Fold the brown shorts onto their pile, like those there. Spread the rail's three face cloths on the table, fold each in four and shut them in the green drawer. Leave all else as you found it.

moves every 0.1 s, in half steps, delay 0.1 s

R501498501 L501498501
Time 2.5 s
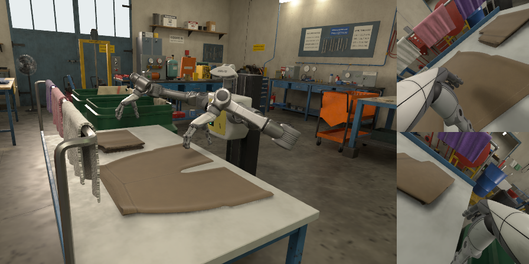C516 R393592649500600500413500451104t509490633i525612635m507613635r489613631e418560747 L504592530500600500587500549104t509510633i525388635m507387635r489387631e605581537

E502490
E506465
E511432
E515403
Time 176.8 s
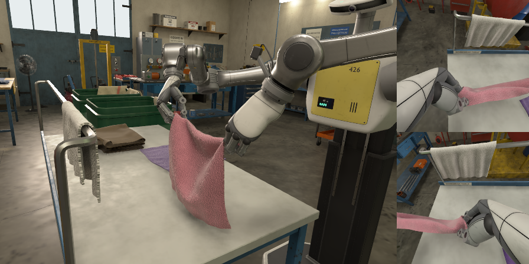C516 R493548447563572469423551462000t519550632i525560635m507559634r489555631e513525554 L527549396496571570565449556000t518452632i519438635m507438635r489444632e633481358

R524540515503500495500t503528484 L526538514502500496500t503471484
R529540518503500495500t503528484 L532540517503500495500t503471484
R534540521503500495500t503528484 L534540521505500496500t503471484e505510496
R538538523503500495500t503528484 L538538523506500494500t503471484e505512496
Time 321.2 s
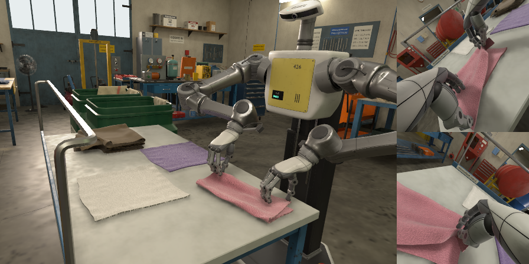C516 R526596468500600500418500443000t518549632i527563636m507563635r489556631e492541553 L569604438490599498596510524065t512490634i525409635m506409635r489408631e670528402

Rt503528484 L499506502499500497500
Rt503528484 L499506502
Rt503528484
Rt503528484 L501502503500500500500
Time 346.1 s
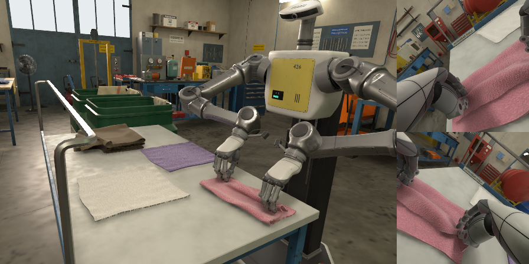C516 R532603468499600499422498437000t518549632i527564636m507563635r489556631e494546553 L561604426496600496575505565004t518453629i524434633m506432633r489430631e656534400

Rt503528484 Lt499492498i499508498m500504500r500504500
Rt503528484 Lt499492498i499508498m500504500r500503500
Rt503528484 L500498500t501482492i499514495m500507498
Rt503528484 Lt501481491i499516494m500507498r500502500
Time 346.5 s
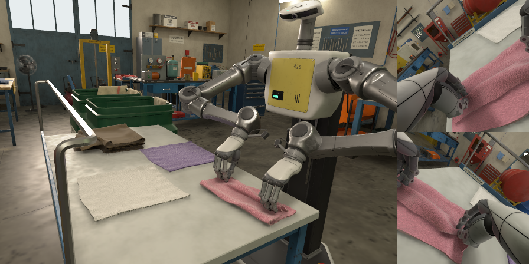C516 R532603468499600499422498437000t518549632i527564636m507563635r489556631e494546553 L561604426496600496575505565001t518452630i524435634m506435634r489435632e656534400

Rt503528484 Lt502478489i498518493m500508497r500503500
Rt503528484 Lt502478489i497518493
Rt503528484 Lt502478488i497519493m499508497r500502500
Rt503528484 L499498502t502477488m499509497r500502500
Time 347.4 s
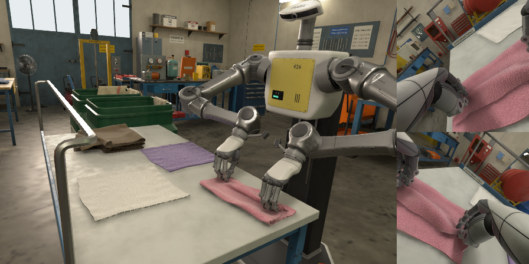C516 R532603468499600499422498437000t518549632i527564636m507563635r489556631e494546553 L561604426496600496575505565000t519451631i524436635m506438634r489440632e656533400

Rt503528484 Lt502475487
Rt503528484 Lt503474486i495521491m500510496r500501500
Rt503528484 Lt503474486r500501500
Rt503528484 Lt503474486
R499494502t503528484 L501494503t503474486m499511495r500501500
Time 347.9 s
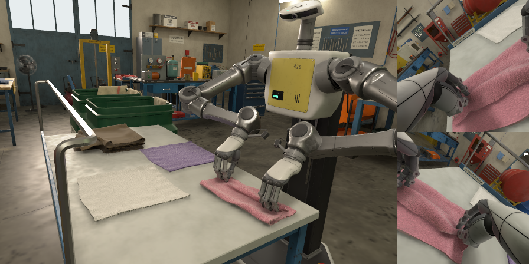C516 R532603468499600499422498437000t518549632i527564636m507563635r489556631e494546553 L561604426496600496575505566000t519451631i529438635m507438634r489442632e656533400

R497488501t503528484 L499486502t503474486
R494480499t503528484 L496478498500502500500t503474486
R492476498t503528484 L495472497503502499500t503474486r500501500
R491472495t503528484 L495468497t503474486
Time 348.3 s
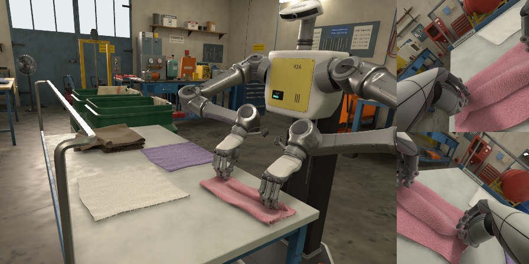C516 R531599468499600499422498437000t518549632i527564636m507563635r489556631e494544553 L560601425496600497576505565000t519450631i529438635m506438635r489443632e656531399

R488468493t503528484 L493464496501502498500t503474486
R484466491500502500500t503528484 L489460494t503474486
R482466490t503528484 L488460493501502498500t503474486
R479466489t503528484e491470495 L487460491501502498500t503474486e490466490
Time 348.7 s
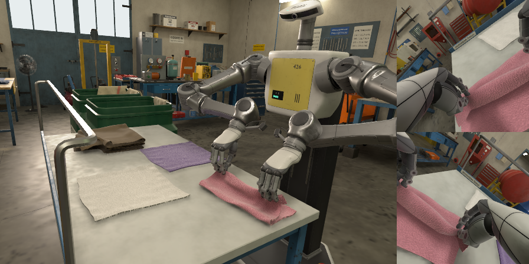C516 R528593466499600499422499438000t518549632i527564636m507563635r489556631e492540552 L558593424497600498577503564000t519450631i529438635m506438635r489443632e655526398

R476468489501500498500t503528484 L485462490501502498500t503474486e489464492
R474468488t503528484 L482464490501502498500t503474486
R475472487t503528484 L482466488501502498500t503474486
R475474487t503528484 L482470488t503474485
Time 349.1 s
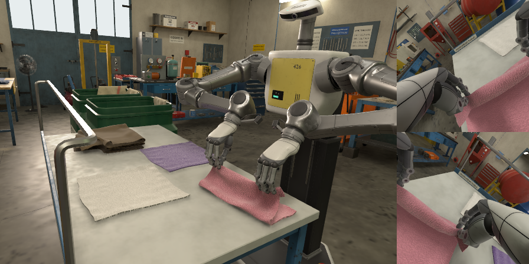C516 R522587462500600500422500438000t518549632i527564636m507563635r489556631e490534552 L555586421499600499578501563000t519450631i529438635m506438635r489443632e653519397

R475478487500502500500t503528484 L485474490501502498500t503474485
R479482489t503528484 L487478491t503474485
R482484490t503528484 L489482492500502500500t503474485
R488490496t503528484 L491486495t503474486
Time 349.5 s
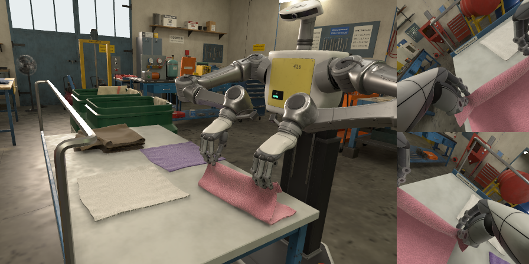C516 R518583459500600500421500438000t518549632i527564636m507563635r489556631e490532551 L552582419500600500579500562000t519450631i529438635m506438635r489443632e652516396

R496494500t503528484 Lt503474486
Rt503528484 Lt503474485i492520491
Rt503528484 Lt503474485m500511495
Rt503528484 Lt503474485
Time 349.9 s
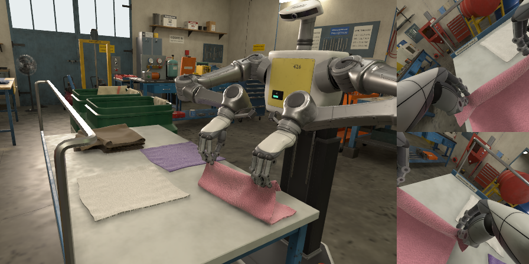C516 R517583459500600500421500438000t518549632i527564636m507563635r489556631e489531551 L551581418499600500579501562000t519450631i526437635m506438635r489443632e651516396

Rt503528484 Lt503474486i495522491
Rt503528484 Lt503474485
R500498504t503528484 Lt503474485
Rt503528484 Lt503473485i497523490m500511495
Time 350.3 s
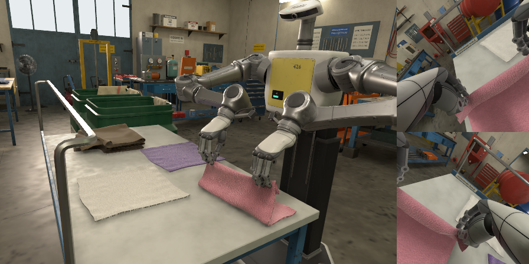C516 R517583459500600500421500438000t518549632i527564636m507563635r489556631e489531551 L551581418499600500579501562000t519450631i525437636m506439635r489443632e651516396

Rt503528484 Lt503473485
Rt503528484 Lt503473485r500501500
Rt503528484 Lt503473485i489517492m500512495
Rt503528484 Lt503473485
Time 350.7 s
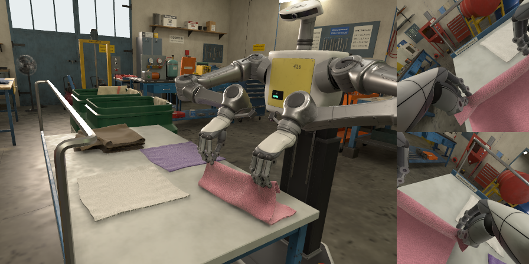C516 R517583459500600500421500438000t518549632i527564636m507563635r489556631e489531551 L551581418499600500579501562000t519450631i531441635m507439635r489444632e651516396

Rt503528484 Lt503473486
Rt503528484 Lt503473486i493521491
Rt503528484 Lt503473485i494521490r500501500
Rt503528484 Lt503473485i495523490
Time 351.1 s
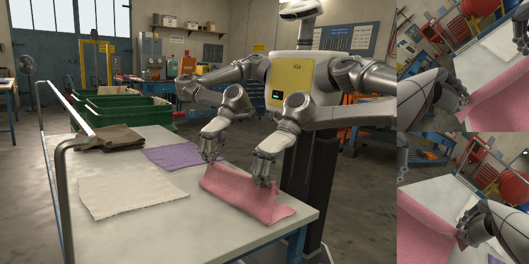C516 R517583459500600500421500438000t518549632i527564636m507563635r489556631e489531551 L551581418499600500579501562000t519450631i523437636m507439635r489445632e651516396

Rt503528484 Lt503472484i498524489
Rt503528484 Lt503472485
Rt503528484 Lt503472485
Rt503528484 Lt503472484i492522490m499512494
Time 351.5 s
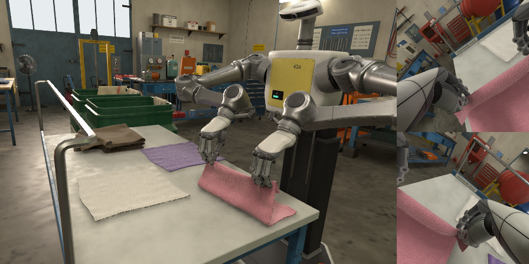C516 R517583459500600500421500438000t518549632i527564636m507563635r489556631e489531551 L551581418499600500579501562000t519450632i530439636m507439635r489445632e651516396

Rt503528484 Lt503472484r500501500
Rt503528484 Lt503472484
Rt503528484 Lt503472484i489519491
Rt503528484 Lt503472484m499513494
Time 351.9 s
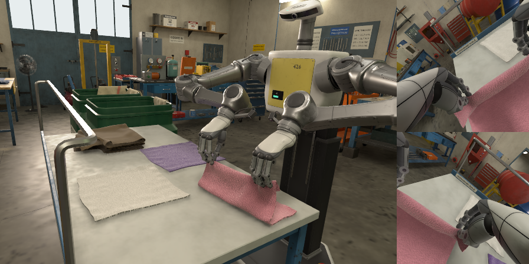C516 R517583459500600500421500438000t518549632i527564636m507563635r489556631e489531551 L551581418499600500579501562000t519449632i529439636m507439635r489446632e651516396

Rt503528484 Lt503472484i492521490
Rt503528484 Lt503472484i499525489
Rt503528484 Lt503471484
Rt503528484 Lt503471484
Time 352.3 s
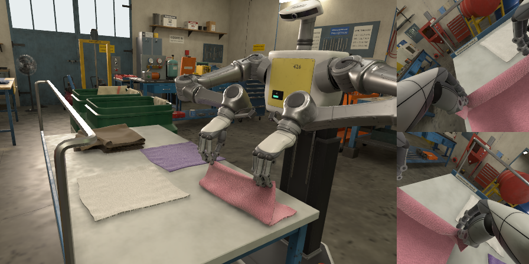C516 R517583459500600500421500438000t518549632i527564636m507563635r489556631e489531551 L551581418499600500579501562000t519450632i521436636m505441635r489446632e651516396

Rt503528484 Lt503471484
Rt503528484 Lt503471484
Rt503528484 Lt503472484
Rt503528484 Lt503472484
Rt503528484 Lt503472484
Rt503528484 Lt503472484
Rt503528484 Lt503472484
R494498499t503528484 L496498498501500498500t503472484
R488498493503500499500t503528484 L489498492t503471484
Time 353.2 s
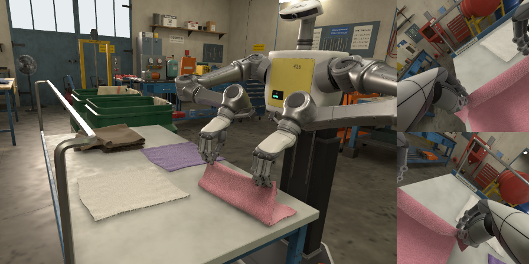C516 R517583459500600500421500438000t518549632i527564636m507563635r489556631e489531551 L551581418500600500579500562000t519450632i523436637m506441635r489446632e651516396

R482500488504500497500t503528484 L483500486504500497500t503471484
R477500483502500496500t503528484 L479500484504500497500t503472484
R476502482502498496500t503528484e500488491 L478502481502500496500t503472484
R474504481502498496500t503528484 L476504480502500496500t503472484
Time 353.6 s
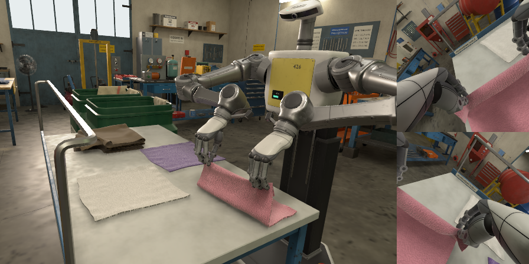C516 R513583456502600502421503438000t518549632i527564636m507563635r489556631e490530550 L547582415502600502579497562000t519450632i523436637m506441635r489446632e648516396

R472508480503500495500t503528484 L476508480503500495500t503472484
R470510479505500496500t503528484 L475508479503500495500t503472484
R470512479505500496500t503528484 L475512479503500495500t503472484
R470514479502498496500t503528484 L476516480503500495500t503472484
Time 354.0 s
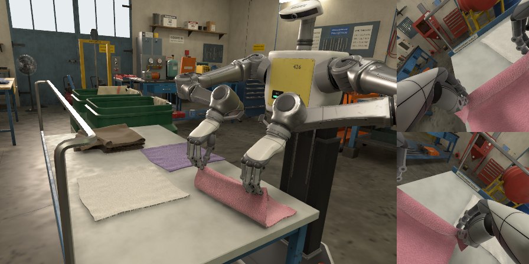C516 R507585451506600505422508438000t518549632i527564636m507563635r489556631e490529548 L542584410506600505579492561000t519450632i524436637m506441635r489446632e643517396

R471518482502498496500t503528484 L478520481503500495500t503471484
R473522483503500495500t503528484 L478522481504500497500t503471484
R477524483503500495500t503528484 L480524482504500497500t503472484e474512502
R479524484503500495500t503528484 L484528484503500495500t503472484e474510502
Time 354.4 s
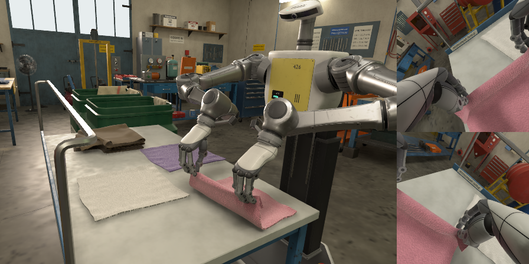C516 R502590446510599508423512438000t518549632i527563636m506563635r489556631e492530545 L537589406509599508578488561000t519450632i524436637m506441635r489446632e638519396

R480524487504498497500t503528484 L484528487503500495500t503472484e471512503
R481526490504498497500t503528484 L486526488503500495500t503471484
R482524490502500496500t503528484 L487524491503500495500t503471484
R484524491503500495500t503529484 L490524490503498495500t503472484
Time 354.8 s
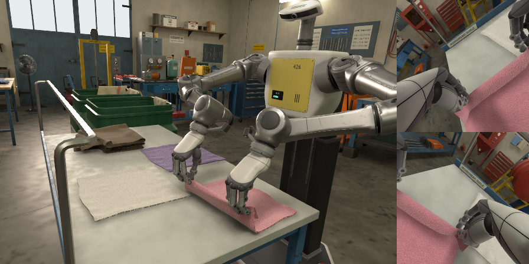C516 R498595443512599511424517437000t518549632i527563636m506563635r489556631e494532542 L534595403513598511578483560000t519450632i524436637m506441635r489446632e633521396

R488522493t503529484 L490522493502498496500t503472484
R488520496504500497500t503529484 L492520493502500496500t503471484
R490516497504500497500t503529484 L494518494502500496500t503471484
R490514497502500496500t503529484 L494516494502500496500t503471484
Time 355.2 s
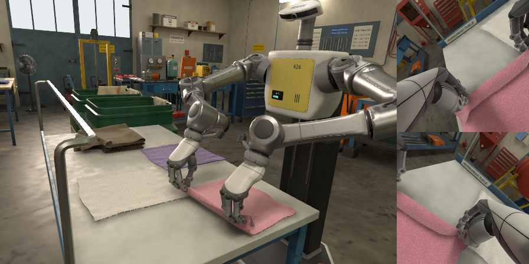C516 R495600441516598514425521437000t518549632i527563636m506563635r489556631e496533539 L531600401516598514577479560000t519450632i524436637m506441635r489446632e629523397

R492512498502500496500t503529484 L496512495502500496500t503471484
R494510499502500496500t503529484e508498486 L496510498502500496500t503471484
R496506500t503529484 L498506499t503471484
Rt503529484 Lt503471484
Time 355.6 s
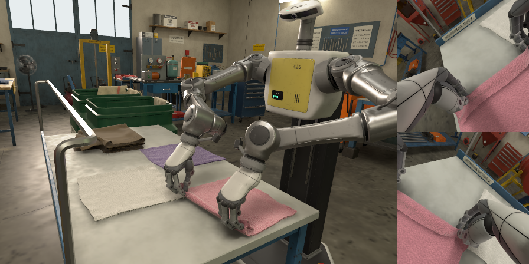C516 R494602440518597515425524438000t518549632i527563636m506563635r489556631e497533538 L530603400519597515576476560000t519450632i524436637m506440635r489446632e627524397

Rt503529484 Lt503471483
Rt503529484 Lt503471483
Rt503529484 Lt503471484
Rt502523488i495481492m499489496r500502500 L502498501t502477487i498522490m500509495r500498500
R499496502t500509496i496488496m500493498r500503500 L500496500t500491496i499515495m500505498r500497500
R497496501t498492502i497499499m500501500r500508500 L498496499t498508501i500504498m501498499r500492500
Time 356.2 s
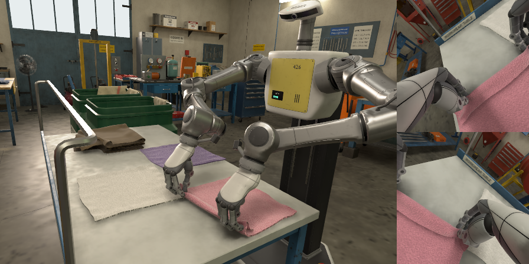C516 R494603440518597515425524438000t518548632i527563636m506563635r489556631e498533538 L530603400519597515576476560000t519450632i524436637m506440635r489446632e627525397

R496496500t498490503i498500500m500499500r500505500 L498496499t498510503i500502499m501499500r500495500
R496496500t498488502i499501499m500502499r500506500 L498494499t498513503i500501499m501496500r500493500
R497494501t499493501i500501500m500500499r500501500 L497494501t498509502i500501499m501498500r500498500
R498494499t499495500i500503500m500504500r500504500 L496494500t499507500i500497500m500496500r500495500
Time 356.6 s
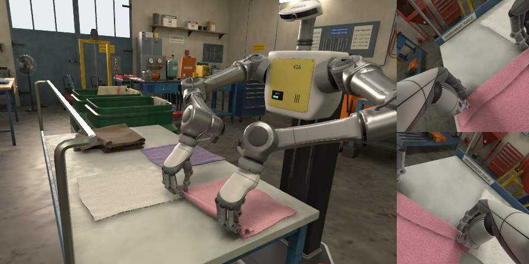C516 R493602439518597515425524438010t516537634i525563635m506563635r489564631e498533537 L529602399519597515576476560007t517461635i525438636m507438635r489438632e626524398

R498496499t499495500i500506500m500506500r500506500 L496494500t499506499i500493500m500494500r500493500
R498490499t499493500i500509500m500509500r500510500 L496488498499500502500t499507499i500490500m500491500r500490500
R497482501498500504500t499491500i500511500m500510500r500511500 L497480501496500503500t499509500i500489500m500489500r500490500
R496474503494500506500m500508500 L497474501494500506500t499508500i500491500r500492500
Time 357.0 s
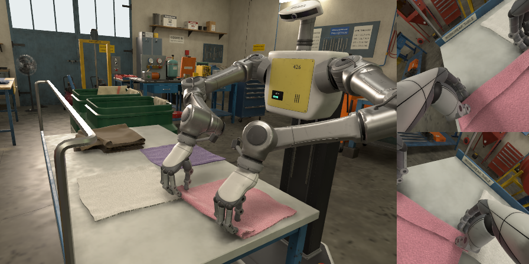C516 R492601439518597515425523438024t515530634i525571635m506571635r489572631e498532537 L528601399518597515577476560023t515469634i525430635m507430635r489429632e626524397

R500470504493500508500 L498470504493500508500t499505500i500495500r500495500
R503468506494500506500i500501500 L503470506494500506500
R508470507494500506500 L507470508494498506500
R516472509493500508500 L511472513493498508500
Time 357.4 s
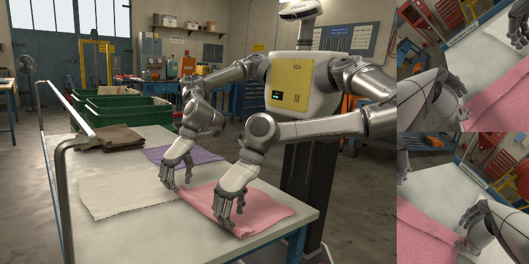C516 R492596439513598512424518437035t514525634i525577635m506577635r489577631e496530539 L528596399514598511577482561035t514475634i525424635m507424635r489423632e628522397

R520474513493502508500 L516474516493498508500e515488497
R524478518494502506500 L520478518493500508500
R526482519494500506500 L522480519494500506500
R529486518496500507500e494498511 L523486521494500506500
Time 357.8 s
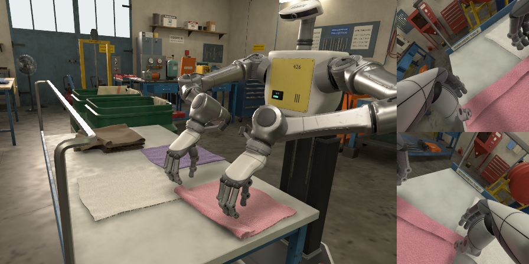C516 R496590441508600506423510437036t514525634i525577635m506577635r489577631e493530543 L531591401508600506578490562035t514475634i525424635m507424635r489423632e634520396

R527490517497500505500e496498507 L522488519495500504500
R520494513498500504500e498500504 L516492513498500504500
L508496507499500502500
R501498503
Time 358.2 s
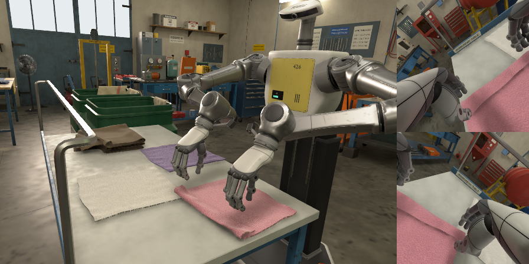C516 R501589443504600504423505437036t514525634i525577635m506577635r489577631e492529544 L535589404504600503578495563035t514475634i525424635m507424635r489423632e638520396

hold
Li500499500m500499500r500499500
R506498506t500499500i500501500m500501500r500501500 L505498507t500501500
R513502509497500501500 L509500512499500502500m500499500
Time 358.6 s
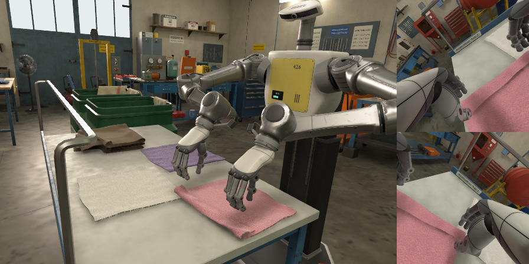C516 R500589443504600504423506437036t514525634i525577635m506577635r489577631e492529544 L535589404504600503578494563036t514475634i525423635m507423635r489422632e638520396

R520506513 L515506515
R525510516499502502500 L516510516497500501500
R527514517498502504500 L518514517497500501500
R528518515 L520518518498500504500
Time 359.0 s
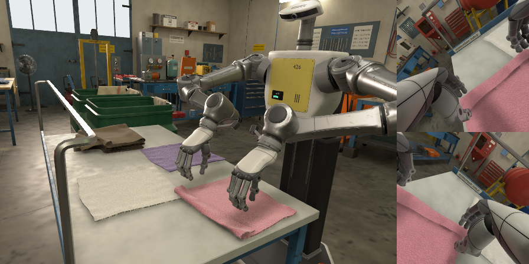C516 R505591446503600503422504437037t514524634i525578635m506578635r489578631e493532545 L538591407503600502578496563037t514476634i525423635m507423635r489422632e641522396

R526522514497500501500 L520520518498502504500
R526524514497500501500 L520524518
R522526514498500504500 L517528514499500502500
R518530512498502504500e507518499 L514530512498500504500
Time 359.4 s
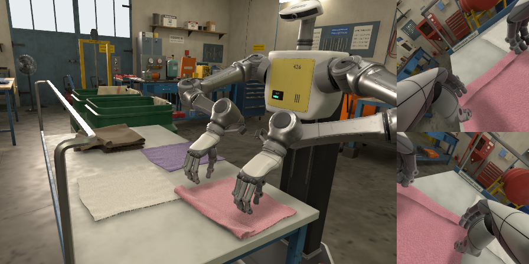C516 R510596448501600501422502437037t514524634i525578635m506578635r489578631e494537546 L542596410502600501578498562037t514476634i525423635m507423635r489422632e644525397

R515530510 L510528510
R512526507497502501500 L509528509497502501500
R510524507497500501500 L508524507497500501500
R506522506 L506520506498500504500
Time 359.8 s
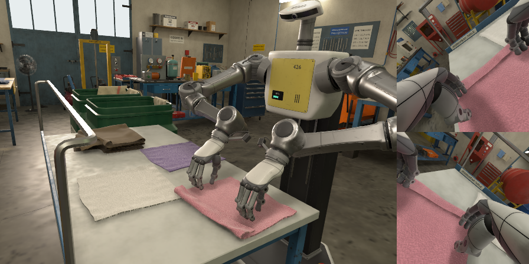C516 R512601449500600500421500438037t514524634i525578635m506578635r489578631e495540546 L543601411500600500579500562037t514476634i525423635m507423635r489422632e645529398

R504512505499500502500 L504512505
hold
hold
hold
